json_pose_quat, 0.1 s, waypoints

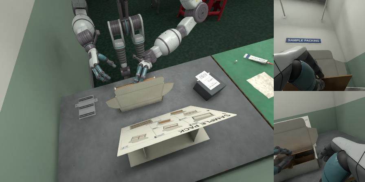R 362 -204 903, 42 58 -70, 87 -48 12, 91, tips 22 1 154, 30 111 155, 6 113 155. L 500 -71 906, 72 -62 -32, -45 -6 -89, 2, tips 21 -45 153, 29 -67 155, 5 -68 155. Base. Camera 888 -137 1489, -50 8 -86, 28 96 -8
{"right": {"position": [0.362, -0.204, 0.903], "rotation": [0.145, -0.783, -0.487, -0.359], "gripper": 0.091, "thumb": [0.022, 0.001, 0.154], "index": [0.030, 0.111, 0.155], "middle": [0.006, 0.113, 0.155]}, "left": {"position": [0.500, -0.071, 0.906], "rotation": [0.147, -0.463, 0.669, -0.562], "gripper": 0.002, "thumb": [0.021, -0.045, 0.153], "index": [0.029, -0.067, 0.155], "middle": [0.005, -0.068, 0.155]}, "base": [0.000, 0.000, 0.000]}

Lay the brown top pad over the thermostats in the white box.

{"right": {"position": [0.441, -0.217, 0.973], "rotation": [0.166, -0.798, -0.505, -0.286], "gripper": 0.062, "thumb": [0.022, 0.016, 0.153], "index": [0.030, 0.095, 0.155], "middle": [0.006, 0.095, 0.155]}, "left": {"position": [0.492, -0.071, 0.894], "rotation": [0.105, -0.496, 0.678, -0.532], "gripper": 0.016, "thumb": [0.021, -0.038, 0.153], "index": [0.029, -0.075, 0.155], "middle": [0.005, -0.075, 0.155]}}
